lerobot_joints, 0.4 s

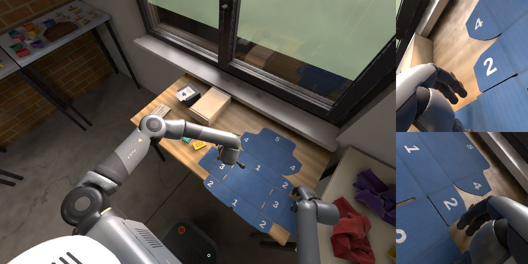R joints 22 47 -28 90 50 -60 4, 604 -303 752, -14 -4 -99, 92 36 -14, 54, tips 17 11 124, 27 82 125, 6 82 125, -16 82 121. L joints 80 32 -98 70 -124 75 -101, 595 120 761, -19 33 -92, -94 -33 7, 54, tips 17 -11 124, 27 -82 125, 6 -82 125, -16 -82 121. Torso joints 621. Base. Camera 235 -92 1672, 37 37 -85, 62 -78 -7
{"right_j1.pos": 21.5, "right_j2.pos": 47.1, "right_j3.pos": -28.4, "right_j4.pos": 90.0, "right_j5.pos": 50.0, "right_j6.pos": -59.8, "right_j7.pos": 4.4, "right_grip.pos": 56, "right_thumb_x.pos": 17.0, "right_thumb_y.pos": 11.4, "right_thumb_z.pos": 123.6, "right_index_x.pos": 26.7, "right_index_y.pos": 81.6, "right_index_z.pos": 124.6, "right_middle_x.pos": 5.6, "right_middle_y.pos": 82.0, "right_middle_z.pos": 124.5, "right_ring_x.pos": -15.8, "right_ring_y.pos": 82.4, "right_ring_z.pos": 121.1, "left_j1.pos": 80.3, "left_j2.pos": 31.8, "left_j3.pos": -98.4, "left_j4.pos": 70.2, "left_j5.pos": -123.8, "left_j6.pos": 75.5, "left_j7.pos": -100.9, "left_grip.pos": 56, "left_thumb_x.pos": 17.0, "left_thumb_y.pos": -11.5, "left_thumb_z.pos": 123.7, "left_index_x.pos": 26.7, "left_index_y.pos": -81.6, "left_index_z.pos": 124.6, "left_middle_x.pos": 5.6, "left_middle_y.pos": -81.9, "left_middle_z.pos": 124.5, "left_ring_x.pos": -15.8, "left_ring_y.pos": -82.4, "left_ring_z.pos": 121.1, "t1.pos": 620.7, "forward.pos": 0.0, "left.pos": 0.0, "turn_left.pos": 0.0}

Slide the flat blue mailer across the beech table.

{"right_j1.pos": 18.3, "right_j2.pos": 47.0, "right_j3.pos": -28.7, "right_j4.pos": 92.0, "right_j5.pos": 48.1, "right_j6.pos": -58.1, "right_j7.pos": 5.3, "right_grip.pos": 57, "right_thumb_x.pos": 16.6, "right_thumb_y.pos": 11.4, "right_thumb_z.pos": 123.7, "right_index_x.pos": 26.4, "right_index_y.pos": 83.4, "right_index_z.pos": 125.0, "right_middle_x.pos": 5.6, "right_middle_y.pos": 82.9, "right_middle_z.pos": 124.8, "right_ring_x.pos": -15.8, "right_ring_y.pos": 82.4, "right_ring_z.pos": 121.1, "left_j1.pos": 79.1, "left_j2.pos": 32.1, "left_j3.pos": -99.8, "left_j4.pos": 72.8, "left_j5.pos": -125.1, "left_j6.pos": 75.3, "left_j7.pos": -97.6, "left_grip.pos": 56, "left_thumb_x.pos": 16.6, "left_thumb_y.pos": -11.4, "left_thumb_z.pos": 123.7, "left_index_x.pos": 26.6, "left_index_y.pos": -82.2, "left_index_z.pos": 124.7, "left_middle_x.pos": 5.6, "left_middle_y.pos": -81.6, "left_middle_z.pos": 124.7, "left_ring_x.pos": -16.1, "left_ring_y.pos": -82.4, "left_ring_z.pos": 121.1, "t1.pos": 620.2, "forward.pos": 0.1, "left.pos": 0.0, "turn_left.pos": 0.0}
